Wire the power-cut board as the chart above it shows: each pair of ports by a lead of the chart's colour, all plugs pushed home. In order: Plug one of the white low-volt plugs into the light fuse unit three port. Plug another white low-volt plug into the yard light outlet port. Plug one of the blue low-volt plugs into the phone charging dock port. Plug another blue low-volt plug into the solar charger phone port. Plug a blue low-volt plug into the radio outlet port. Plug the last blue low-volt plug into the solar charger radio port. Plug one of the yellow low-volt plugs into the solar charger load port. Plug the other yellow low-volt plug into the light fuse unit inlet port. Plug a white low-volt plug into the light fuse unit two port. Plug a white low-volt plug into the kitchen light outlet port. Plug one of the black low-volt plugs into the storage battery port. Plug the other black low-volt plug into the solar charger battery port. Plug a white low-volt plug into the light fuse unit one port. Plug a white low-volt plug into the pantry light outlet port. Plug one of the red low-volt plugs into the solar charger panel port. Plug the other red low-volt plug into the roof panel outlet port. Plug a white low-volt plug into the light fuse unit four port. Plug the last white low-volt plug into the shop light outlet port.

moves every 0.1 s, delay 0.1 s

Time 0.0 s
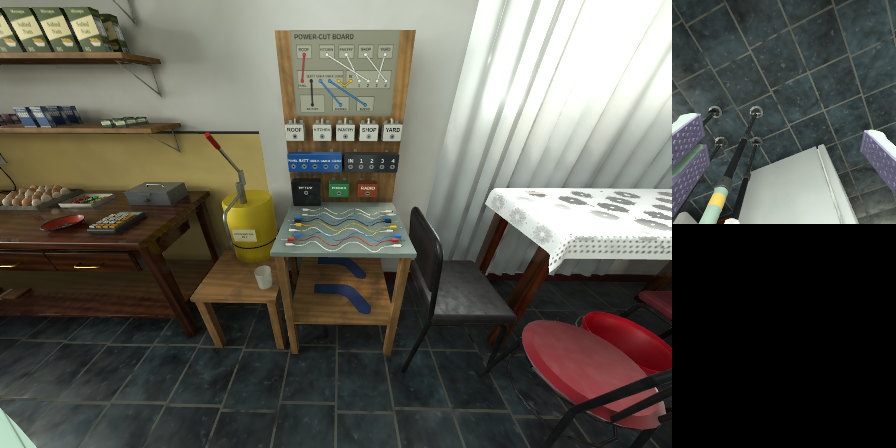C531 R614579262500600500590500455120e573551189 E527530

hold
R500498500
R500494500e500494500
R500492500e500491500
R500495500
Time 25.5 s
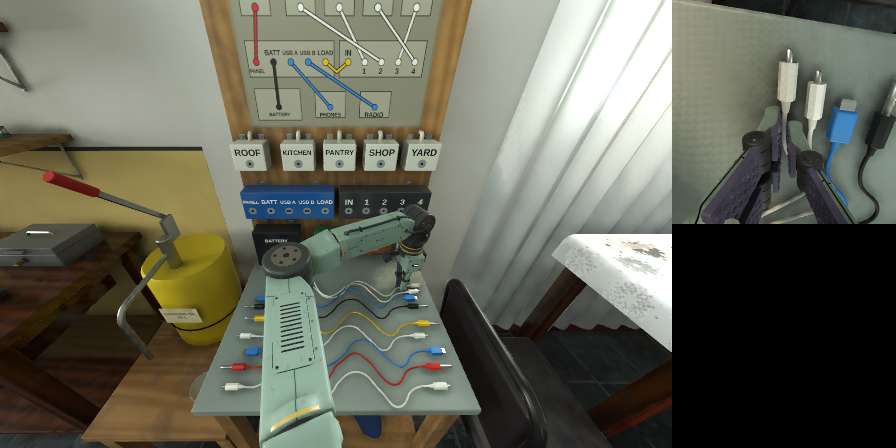C533 R555641378500600500514500401004e477582333 E500533

R500499506500496500500
R501498511500492500500
R501499514500491500500
R501501513500492500500
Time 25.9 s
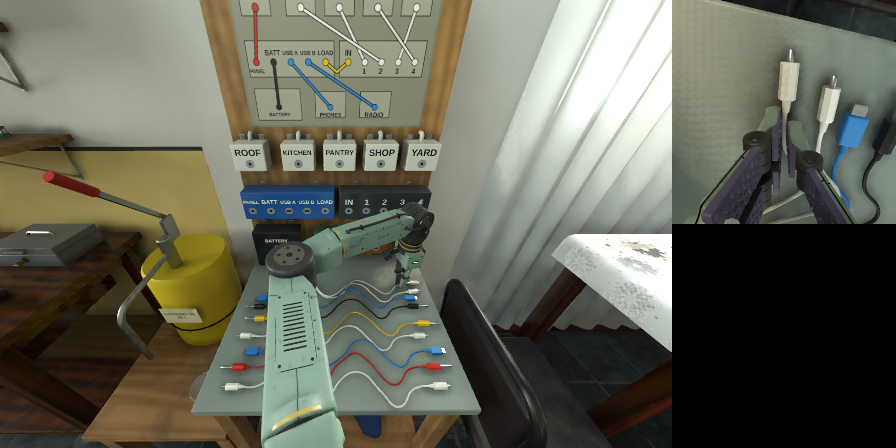C533 R555641381500600499522500402003e478582333 E500533

R500501509501495500500
R500500503501498500511
hold
hold
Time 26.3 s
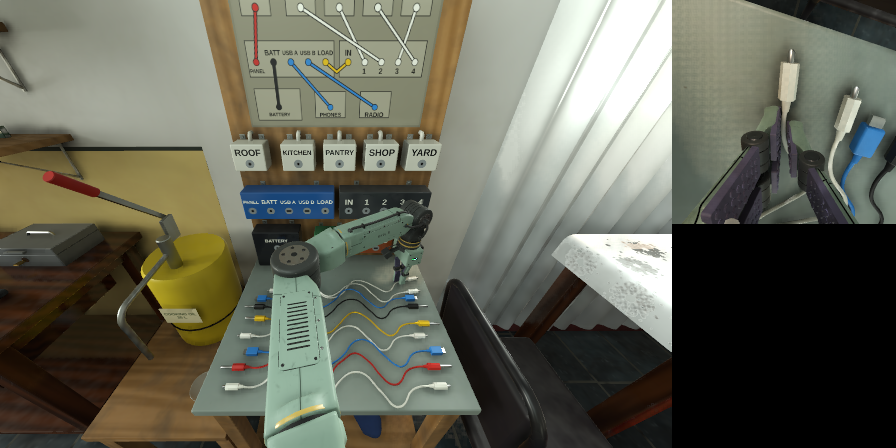C533 R555641384500600500528500404007e481582334 E500533

hold
R500499500
R500494500
R500486499500501499509
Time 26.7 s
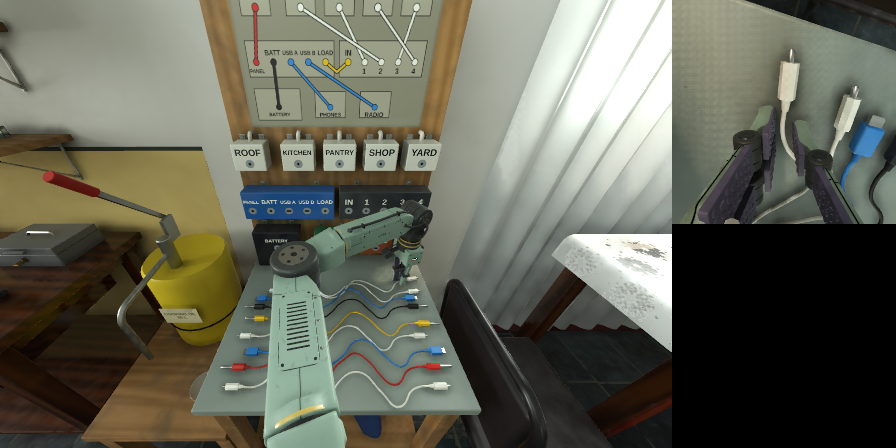C533 R555640384500600500528500404014e480582334 E500533

R501476497501504496500e491489497
R501469494502507493500e484488495
R504472484502510491500e479495494
R508478476501511490500e479501494
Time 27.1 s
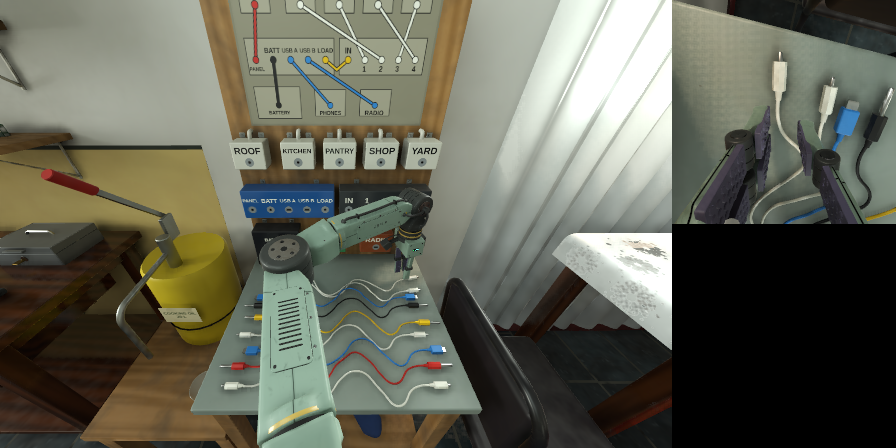C533 R556629382507600502521501402023e477578332 E500533

R509489477500508492500e484504495
R507497484500504495500
R504500491500502498500
hold
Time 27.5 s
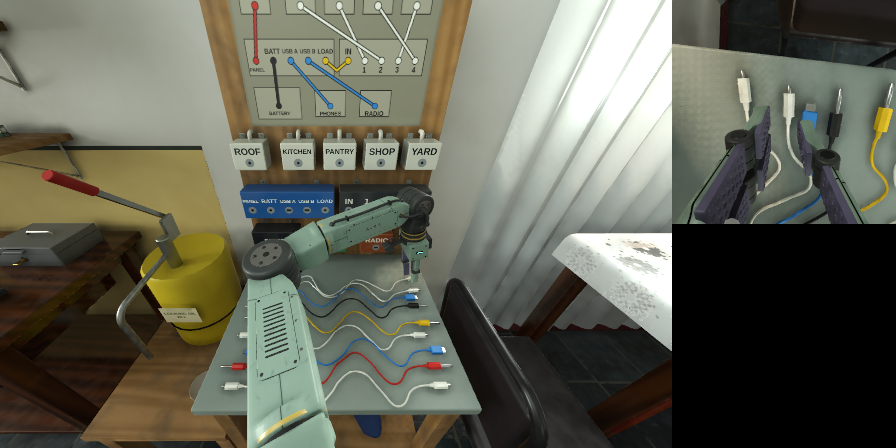C533 R559625374517598502511500401023e470579330 E500533

hold
hold
R505505501
R510511501
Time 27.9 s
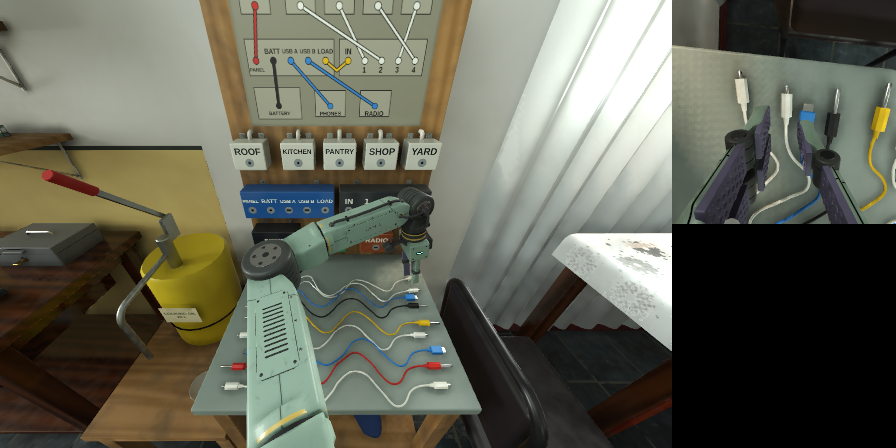C533 R559625374517599502510500401023e470579330 E500533

R509520501
R505525500500501500500
R503524500
R501520500e500509500
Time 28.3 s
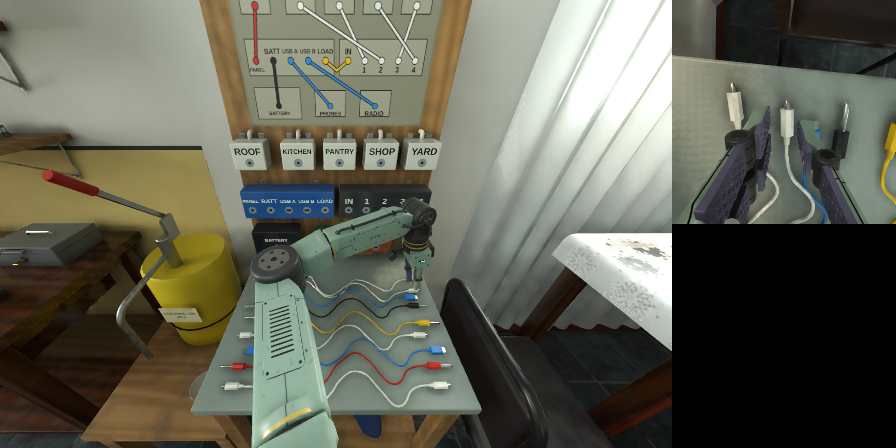C533 R562634374517599501510500400023e472583331 E500533

R500515500e498505499
R499510500e498504499
R497509499e497504499
R493509500e494504498
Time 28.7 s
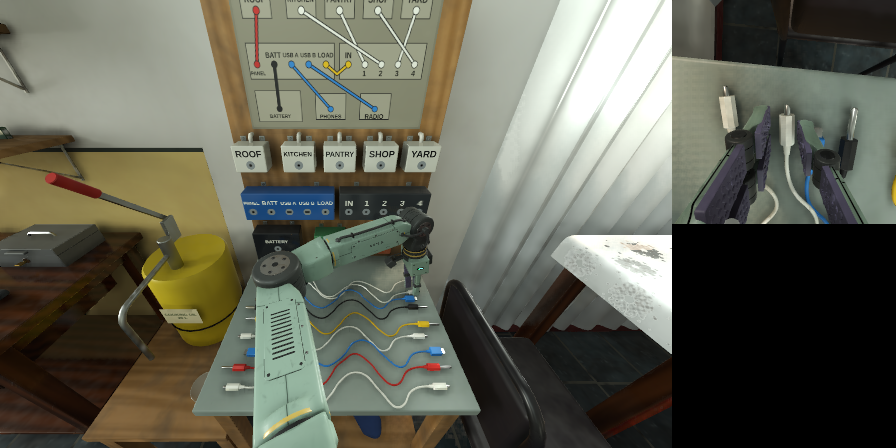C533 R563639374518598502510500400023e472587332 E500533

R490509500e492504497
R488510500e492504497
R491509500e495503498
R495508500500500501477e497501499
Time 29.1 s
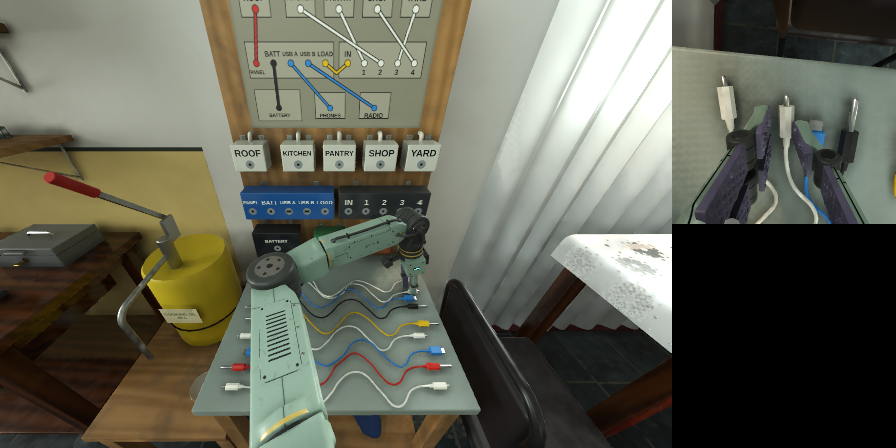C533 R560639374518598501510499400022e470587331 E500533

hold
hold
hold
hold
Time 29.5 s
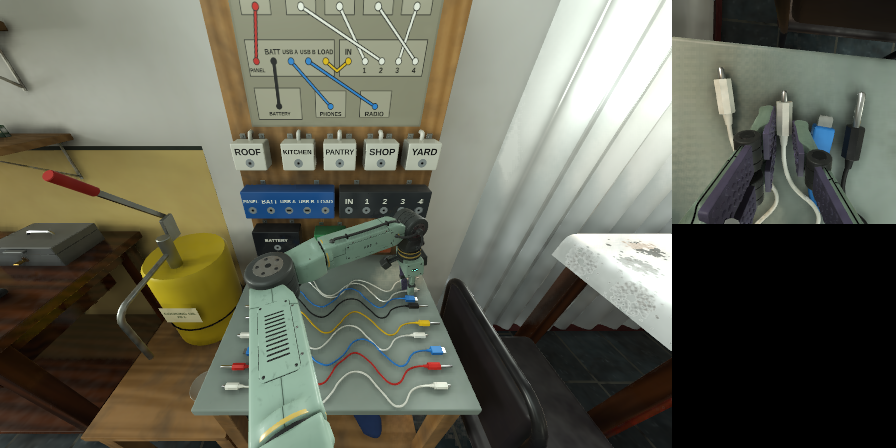C533 R559640374517598502510500400014e469587330 E500533

hold
hold
hold
R500499500
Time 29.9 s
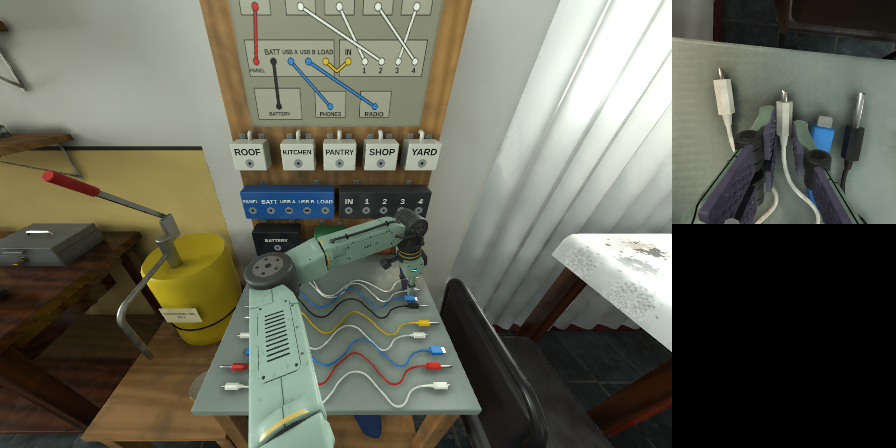C533 R559640374517598502510500400013e469587330 E500533

R500491500
R500482500500499500500
R499471500500493500500
R498463501500486500500
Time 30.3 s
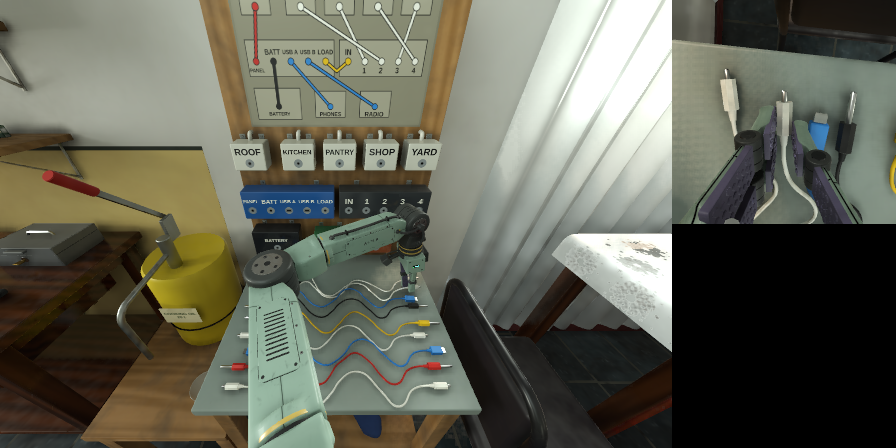C533 R559635374517598502512500401013e469585330 E500533

R497461501500478500500e500474499
R497464501500473500500
R495465503500471500500
R493465505499470500500
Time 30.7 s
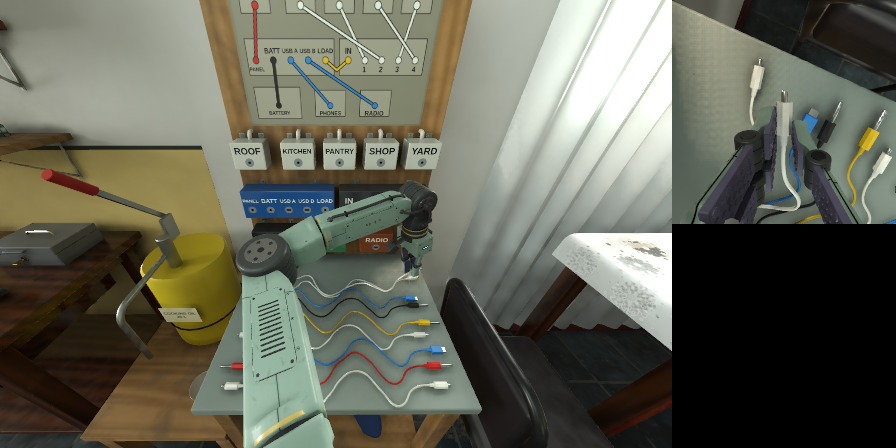C533 R558618374516598508545500410013e468575329 E500533

R492466507499470500500e502475497
R491466508500470500500e502474496
R492465507500470500500e505474496
R493465506500470500500e508474496
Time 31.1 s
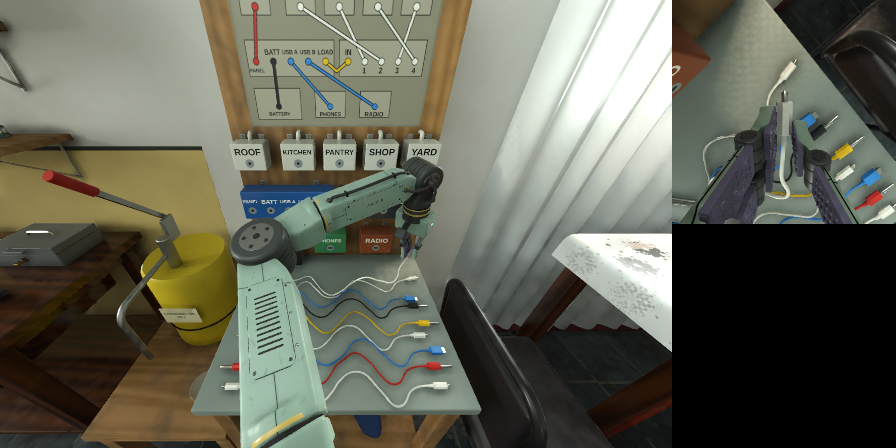C533 R554603377511598514579500439013e469565328 E500533

R495465506500470501500e511474496
R496466506500471501500e513475496
R497468511500472500500e516478497
R497473515500475500500e517482498
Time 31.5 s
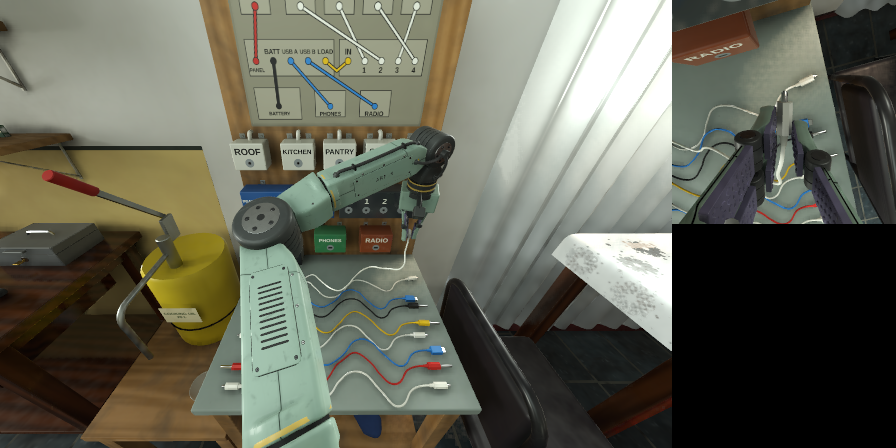C533 R552588380504598517598500479013e473554326 E500533

R497484519500484500500e516490501
R498494520501492500500e514496503
R499501517
R500503511501499500500
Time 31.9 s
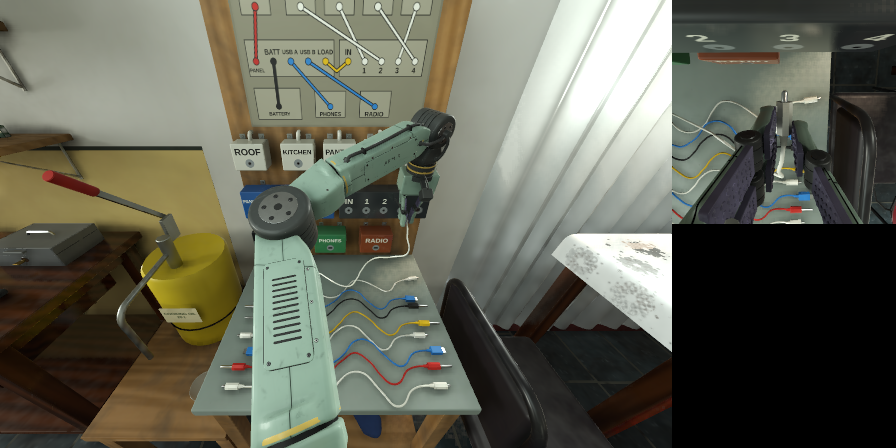C533 R551582388500599517600500500013e480549327 E500533

R500503505
R500501502500500500500
hold
hold
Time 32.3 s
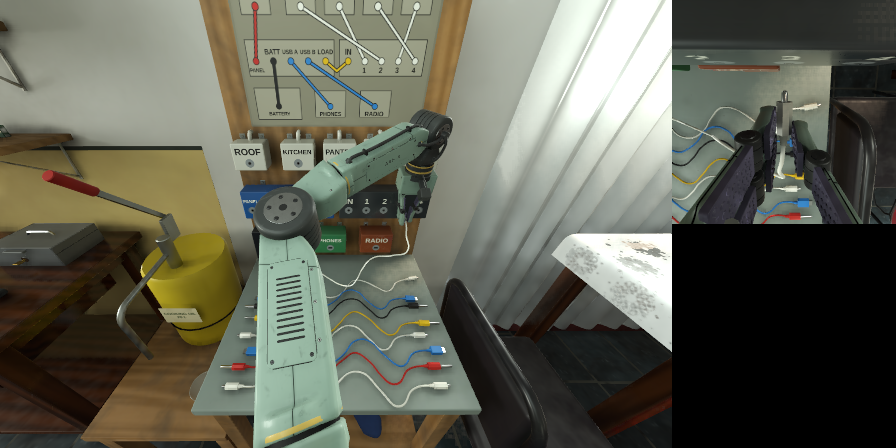C533 R551583390500598517600500501013e482550327 E500533

hold
R501500502
R501500504
R501500505
R501500506
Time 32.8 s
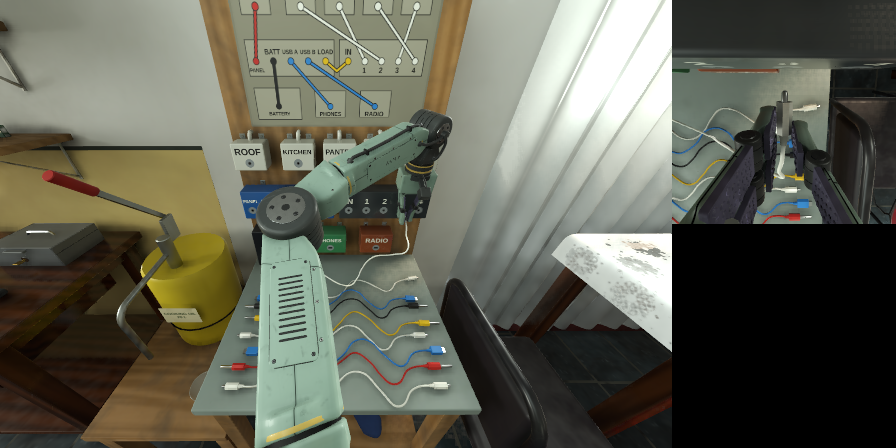C533 R551583391500599517600500500013e483550327 E500533

R501500506
R501500506
R501500506
R501500505
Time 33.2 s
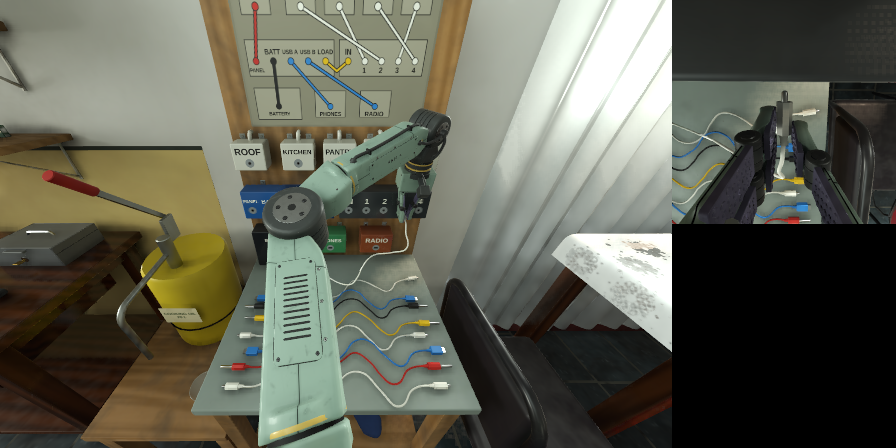C533 R551583394500599517600500500013e485551328 E500533

R501500505
R500500505
R500500505
R501501506502500500500
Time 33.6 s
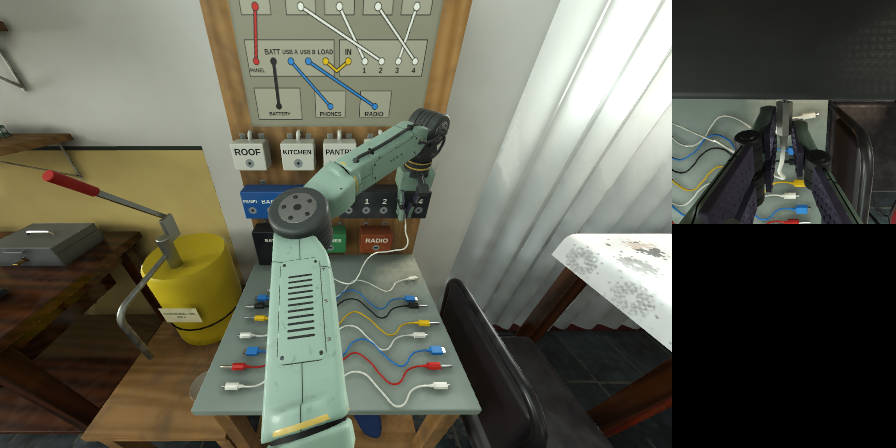C533 R552583396500599517600500501013e487551329 E500533

R501501506
R501502507502500500500
R500502508503500499500
R500502509
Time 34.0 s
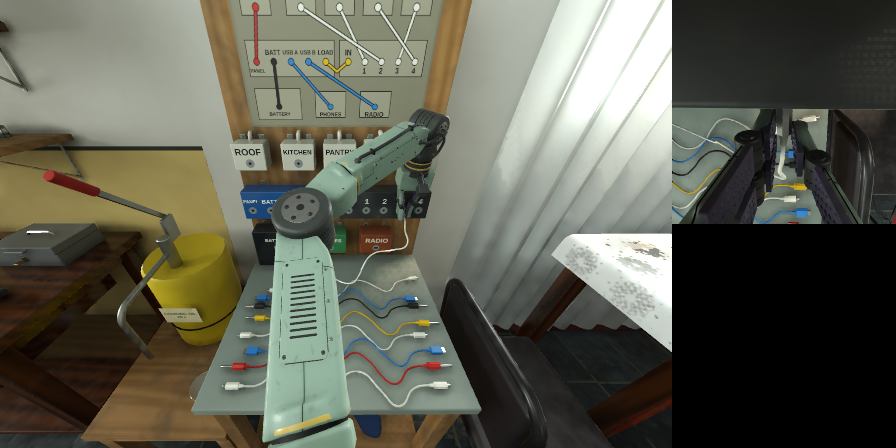C533 R552583397499598518600501501013e488551329 E500533

R500502510
R501502508
R501502508502500500500
hold
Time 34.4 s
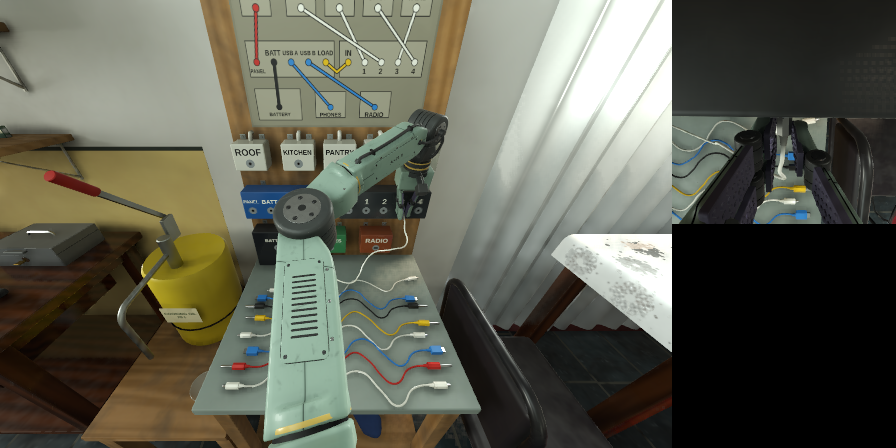C533 R552583398500598518600500501013e489552330 E500533

hold
R500502504
R500502500503500499510
R500502499
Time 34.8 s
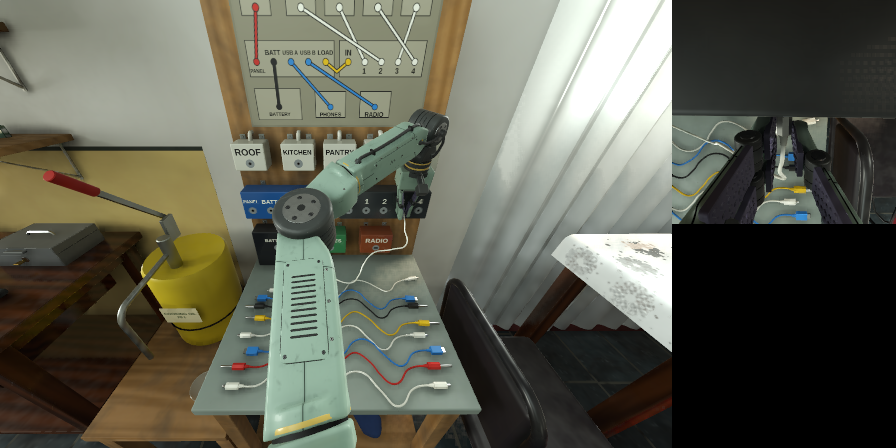C533 R552583398500598519600500501013e488551329 E500533

R500502500501501500500
hold
R500498499e500496499
R500492496e500492497
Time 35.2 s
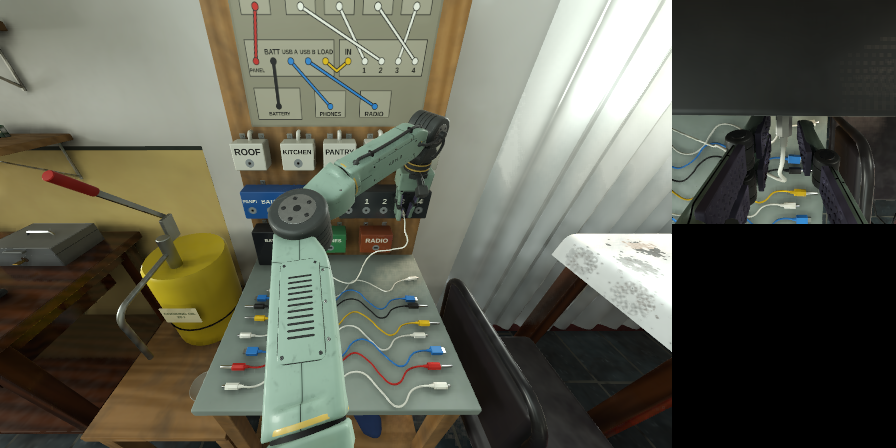C533 R552584398500598520600500501023e487552329 E500533

R498484493
R493475491500498500500
R486473491500495500500
R474481493500489499500
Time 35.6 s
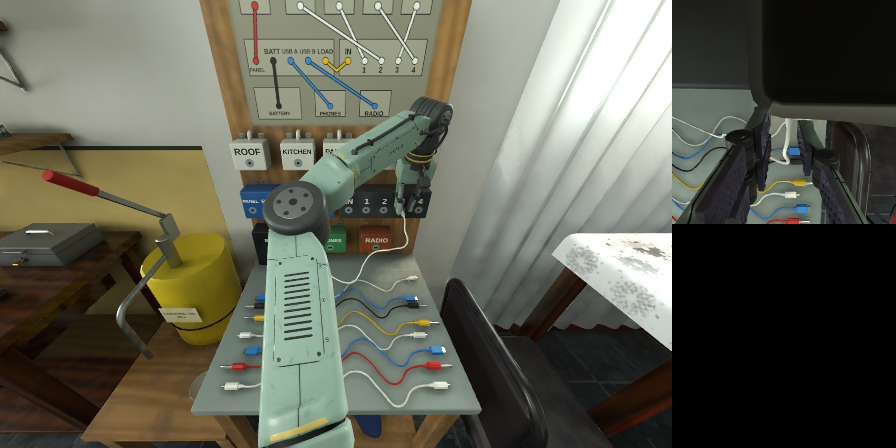C533 R550576394499598521600500503023e486548327 E500533

R463493495499484499500e474493491
R453507493499478499500e464497489
R448517487499473499500e456502486
R448524483499472499500e454506483
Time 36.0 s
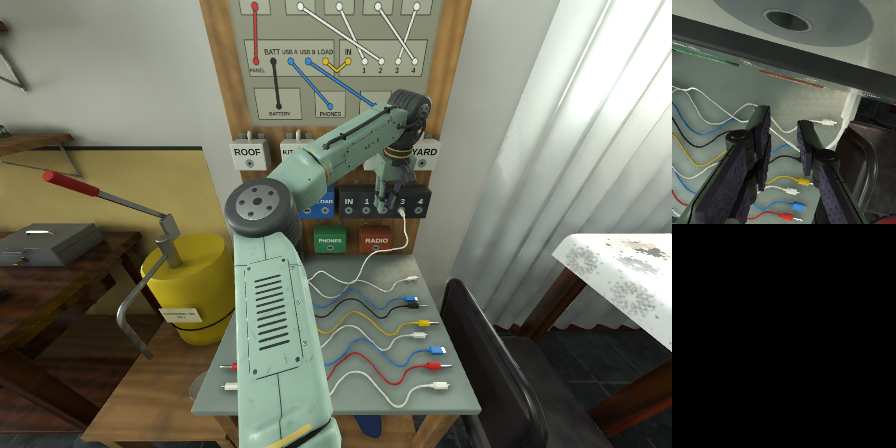C533 R532575391495598520595499530023e474545323 E500533

R449527482499471499500e456507481
R449529482499471499500e459508480
R449530484499471499500e461509479
R448530487500471499500e465510479
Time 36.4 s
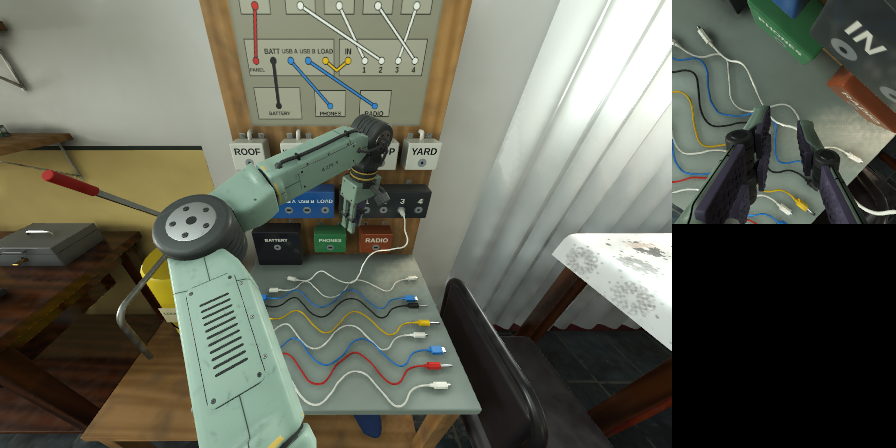C533 R510587383489598516573497568023e455547314 E500533

R448530490500472500500e469510479
R447529496499472500500e475511483
R446528503500471499500e479512486
R447528510500471499500e485512490
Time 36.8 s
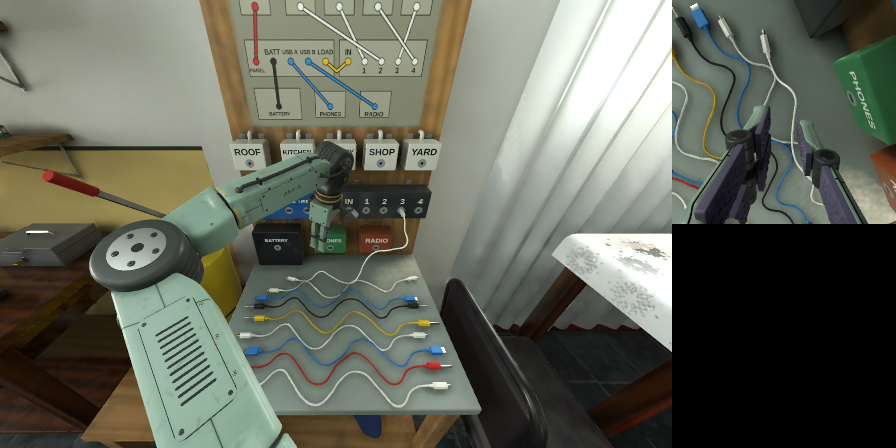C533 R487600380485598510538496592023e441552305 E500533

R447527515500472500500e490513495
R452528518501478500500e493515499
R458528519501485500500e496515502
R471525514500492500500
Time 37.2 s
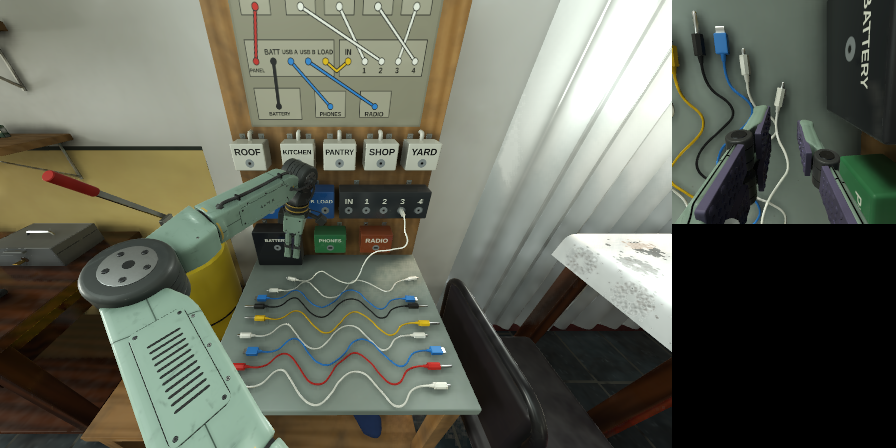C533 R465612387483598505502495600023e436558303 E500533

R487518508
R496511503
hold
hold
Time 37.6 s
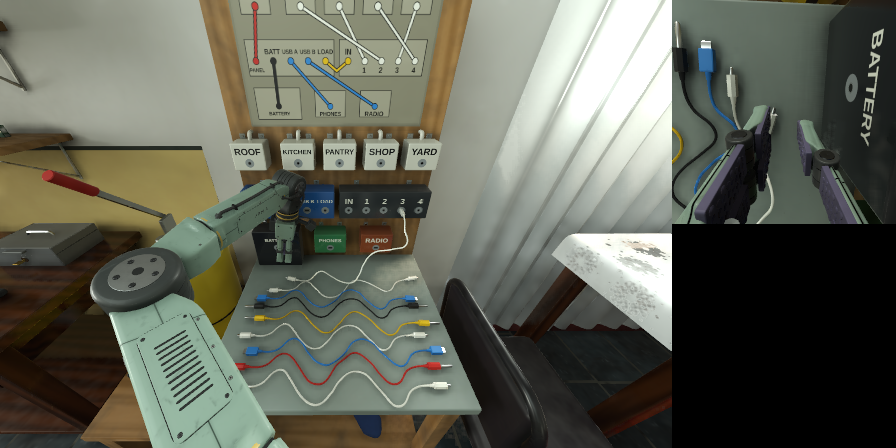C533 R459619390483598504497496600023e435563304 E500533

hold
hold
R503505498500502500500
R505511496500505500500
R508520494498511500500
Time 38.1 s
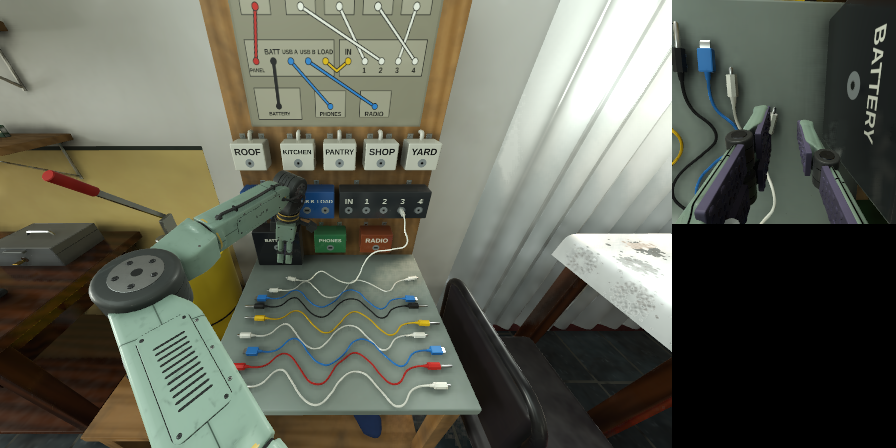C533 R460620389483598504500495600023e435563304 E500533

R509527493497516500500
R507530494497516501500e496513499
R503528497498513500500e497510499
R502524499499508500500
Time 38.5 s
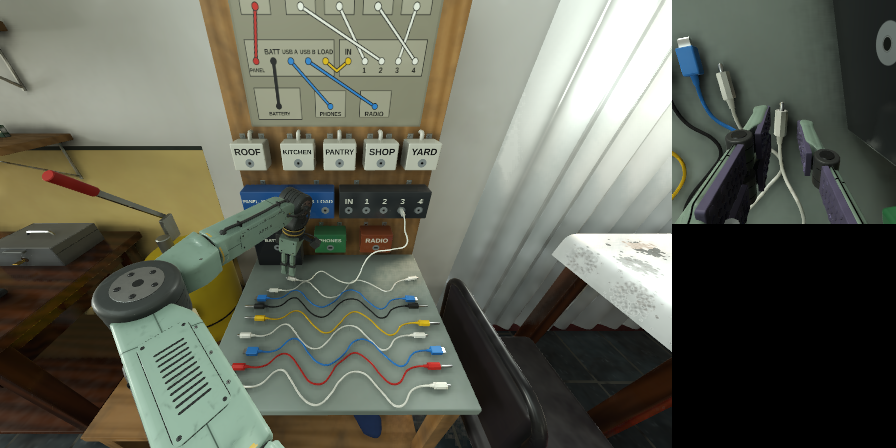C533 R463632387483598504521499598023e433569303 E500533

R500518500
R500514499
R501510499
R504505499
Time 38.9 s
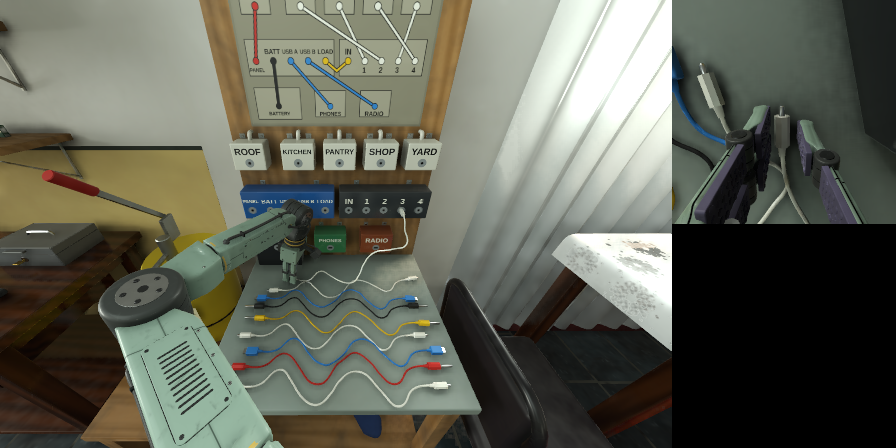C533 R463639386483598505525500597023e432572303 E500533

R506502499
R508501498
R508501498
R505501499
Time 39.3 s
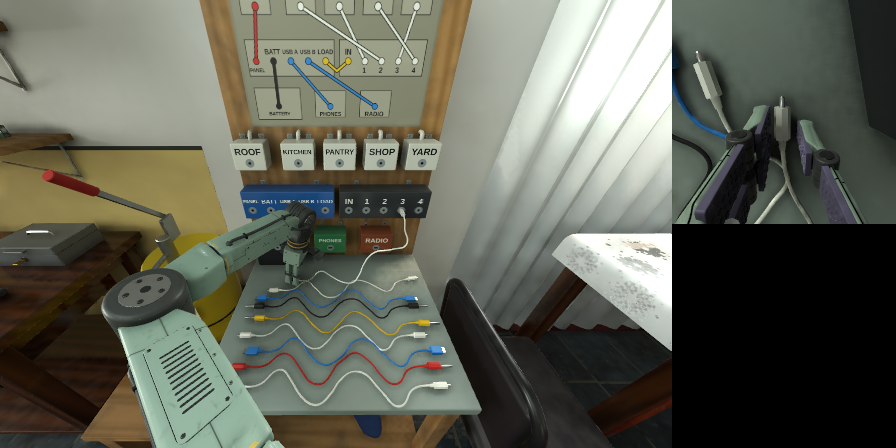C533 R466640386483598505525500597023e432573304 E500533

R502501500500500500477
R501501500
hold
hold
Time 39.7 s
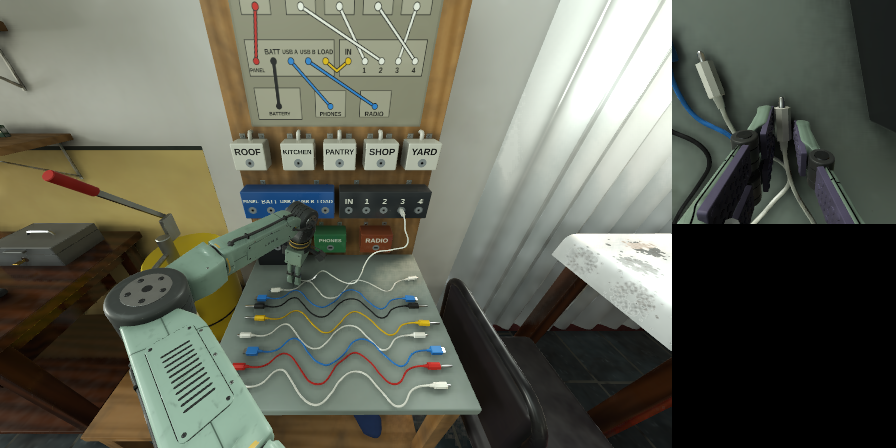C533 R467640386483598505525500597014e433573304 E500533

hold
hold
hold
hold
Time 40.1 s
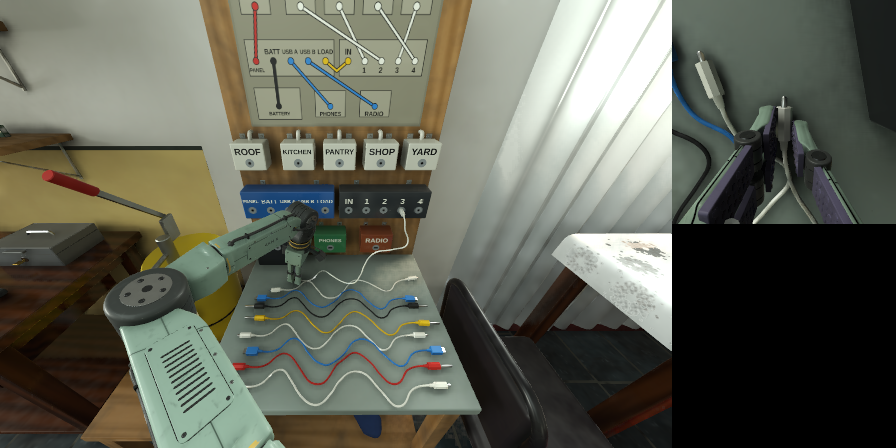C533 R467640386483598505525500597013e433573304 E500533

R500499500
R501491500
R503481500e502488500
R511468500501503500500e504482501
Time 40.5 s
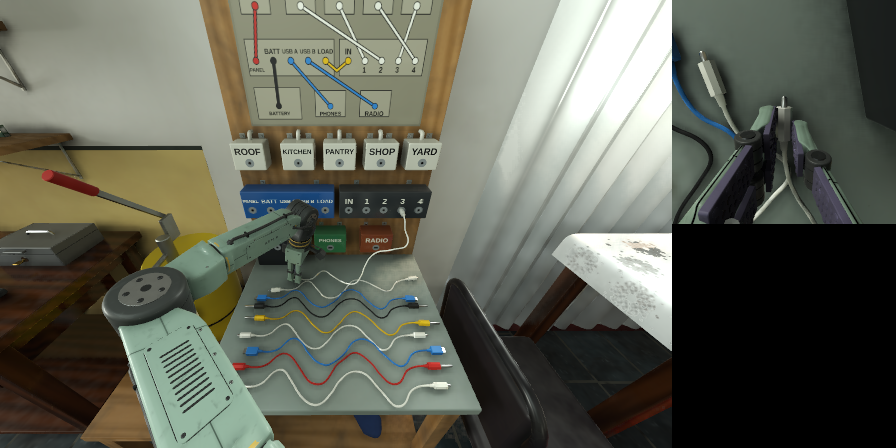C533 R467637385483598505525500597013e433573304 E500533

R520459501502507499500e506480502
R531456501503513498500e507480502
R539457501505518498500e507482502
R545459501506522497500e508484503
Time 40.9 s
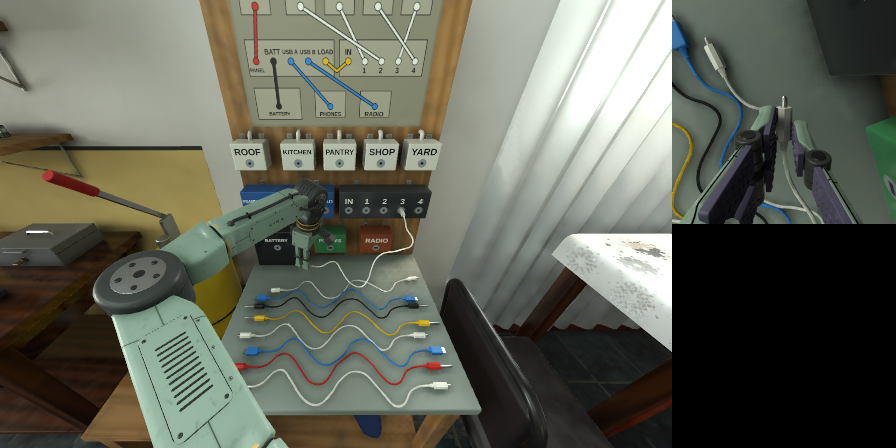C533 R477620386486598511539495592013e435565304 E500533

R547461501506523496500
R546461502505522496500
R546460502505523495500
R543458503505523495500e512491508
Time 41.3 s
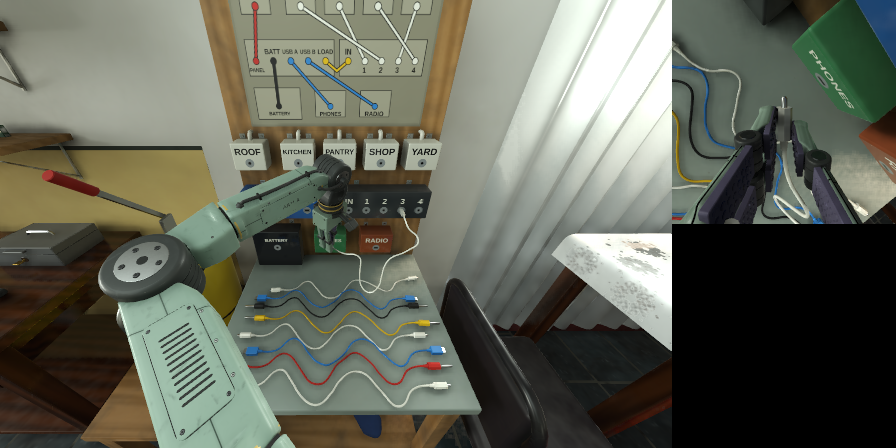C533 R497603386497597522566485574013e439559306 E500533

R542456504504523494500e515489509
R541455505504523494500e518490512
R540457506504522494500e520493514
R543458504503522493500e523494515
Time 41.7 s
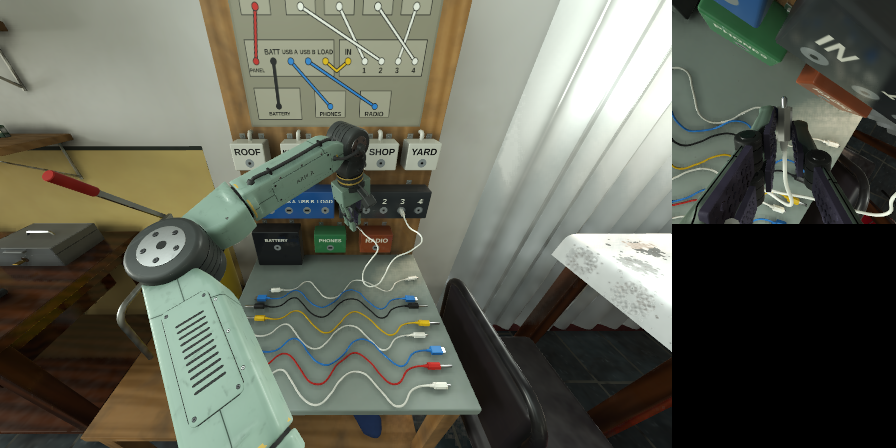C533 R515584388513595527585475546013e445555311 E500533

R546459500502523493500e526493515
R545460497502523493500
R543459496502521493500
R543458496501517494500
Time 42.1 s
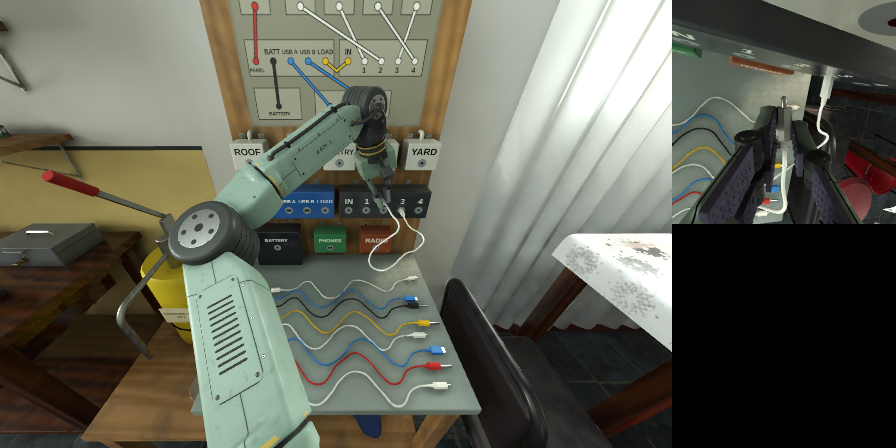C533 R535566388531592522593465514013e457551317 E500533

R542460497501511497500
R540464500501506498500e541478506
R535471504
R526481509
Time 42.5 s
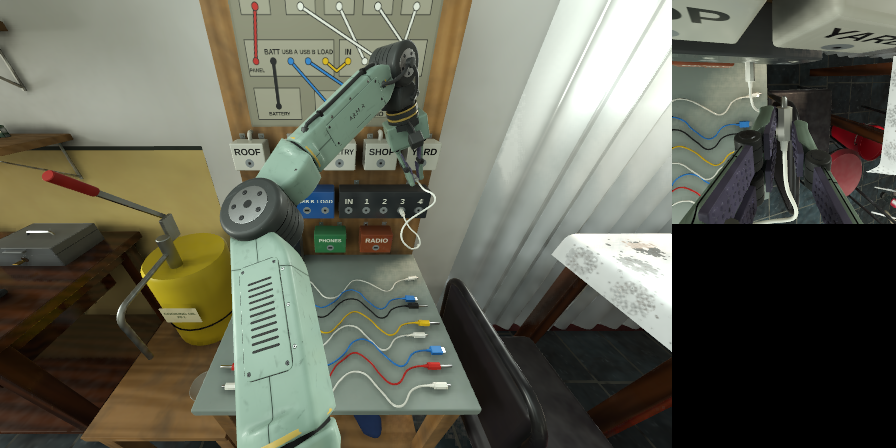C533 R552549387538591517592461500013e474545322 E500533

R519490513
R510498513
R504501510
R500501506
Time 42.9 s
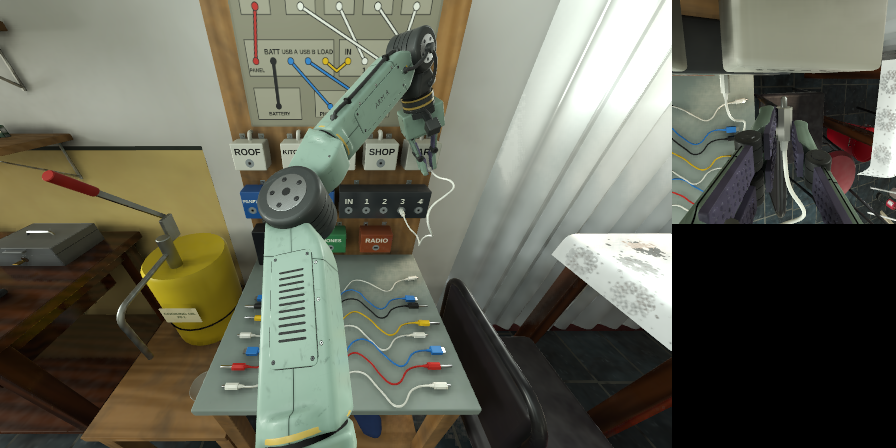C533 R559546392539591517592461500013e487541324 E500533

hold
hold
hold
hold
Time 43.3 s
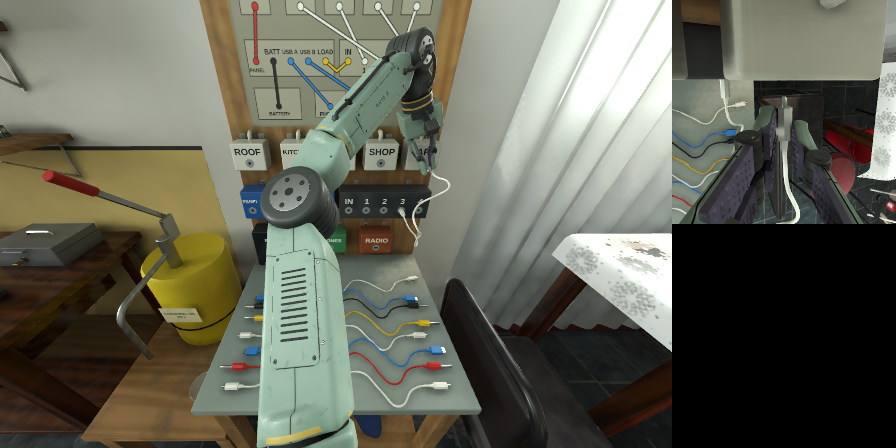C533 R559546393539591518592461500013e488541324 E500533

hold
hold
hold
hold
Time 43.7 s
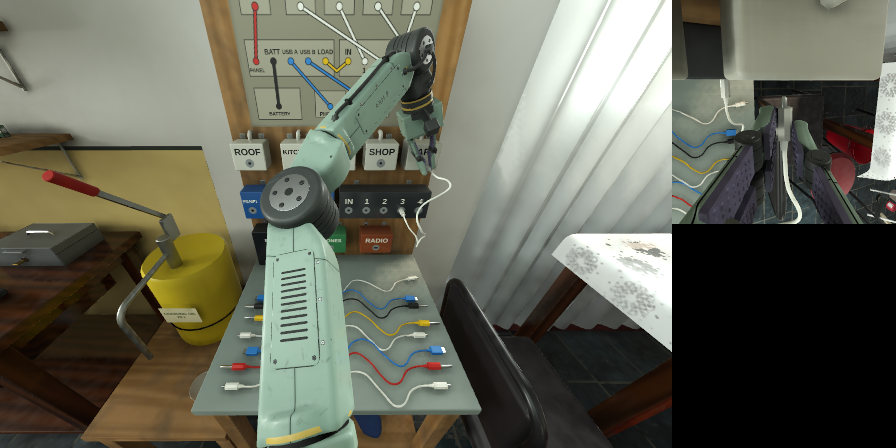C533 R559546393539591518592461500013e488541324 E500533

hold
R500501503
R500501505
R501501506499500500500
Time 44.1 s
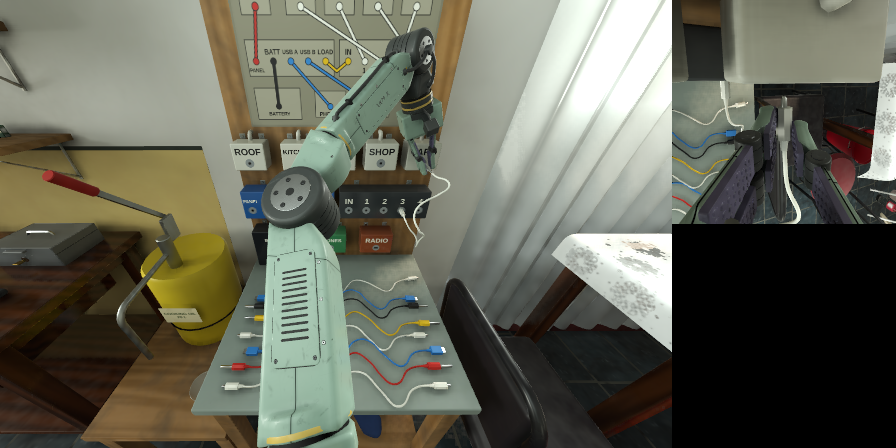C533 R559546394539591518592461500013e488541324 E500533

R500500506
R500500505
R500500505
R500500505
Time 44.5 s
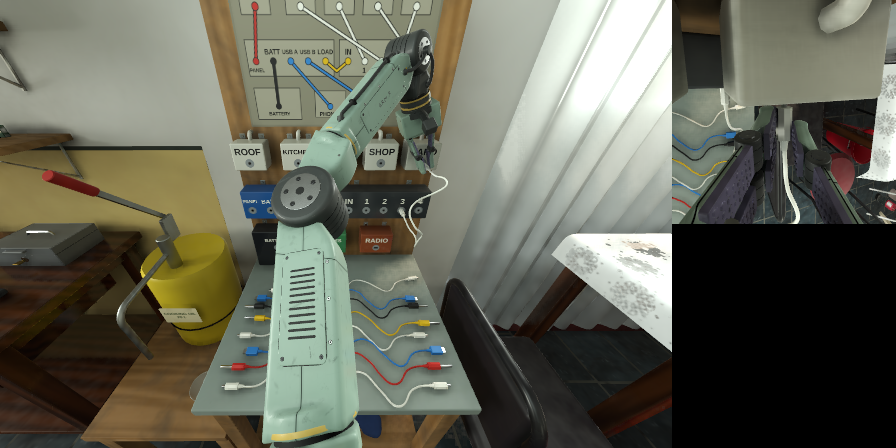C533 R559546396539591517592461500013e492541325 E500533

R500501506501499500500
R500502506
R500502507502499500500
R500502508
